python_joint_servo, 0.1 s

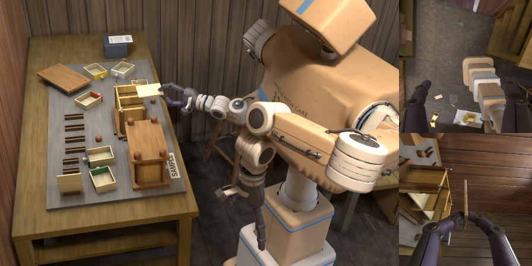R joints -42 6 12 113 43 6 20, 228 -581 203, 66 -75 2, 0 2 100, 0, tips 0 -9 145, 0 7 146. L joints 115 26 -100 109 -84 21 -98, 359 196 322, 0 0 -100, 0 -100 0, 126, tips 0 75 146, 0 -74 147. Torso joints 651. Base. Camera 862 834 1205, -39 -69 -61, -88 46 4
right.servo_j([-0.726, 0.099, 0.209, 1.967, 0.745, 0.103, 0.350])
right.gripper.move(0.000)
right.move_thumb(0.000, -0.009, 0.145)
right.move_index(0.000, 0.007, 0.146)
left.servo_j([2.002, 0.456, -1.747, 1.906, -1.461, 0.369, -1.705])
left.gripper.move(0.126)
left.move_thumb(0.000, 0.075, 0.146)
left.move_index(0.000, -0.074, 0.147)
torso.move(0.651)
base.move(0.000, 0.000, 0.000)

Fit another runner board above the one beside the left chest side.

right.servo_j([-0.835, 0.060, 0.245, 1.906, 0.752, 0.248, 0.488])
right.move_thumb(0.000, 0.004, 0.139)
right.move_index(0.000, -0.013, 0.135)
left.servo_j([2.002, 0.456, -1.747, 1.903, -1.460, 0.368, -1.707])
